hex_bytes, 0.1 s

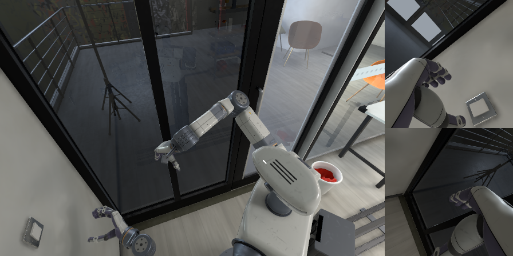R -137 656 520, 0 100 0, -84 0 54, 96, tips 15 -12 123, 21 106 124, 4 106 125, -13 107 122, -28 104 102. L -402 738 287, -99 0 -15, 15 0 -99, 70, tips 15 -4 124, 21 -89 126, 4 -89 126, -12 -90 122, -27 -91 108. Base. Camera 1915, -3 66 75, 100 4 0

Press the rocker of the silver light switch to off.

800800800800800800000800800800800800800800800800800800800800800800800800800800800800436800800800800800800800800800800800800800800800800800800
